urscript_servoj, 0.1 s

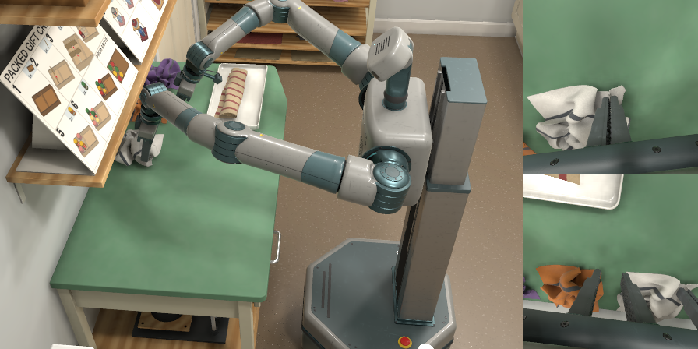R joints 114 37 -117 93 -93 62 -123, 756 -246 867, 42 0 -91, 0 100 0, 37. L joints 98 -8 -106 37 98 -76 45, 822 -61 824, 25 1 -97, 0 100 1, 3. Torso joints 525. Base. Camera 257 1427 2195, 9 -72 -69, -99 -11 -2
servoj([1.9820, 0.6512, -2.0435, 1.6301, -1.6270, 1.0834, -2.1421]) # right
rq_move(182) # right
servoj([1.7133, -0.1399, -1.8554, 0.6506, 1.7129, -1.3213, 0.7879]) # left
rq_move(250) # left
set_torso([0.525])
set_base([0.000, 0.000, 0.0000])

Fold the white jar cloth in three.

servoj([1.9553, 0.5904, -2.0230, 1.5304, -1.5423, 1.1212, -2.2170]) # right
servoj([1.7303, -0.0575, -1.8444, 0.7778, 1.7148, -1.3323, 0.8274]) # left
rq_move(247) # left
set_base([0.000, 0.000, -0.0004])
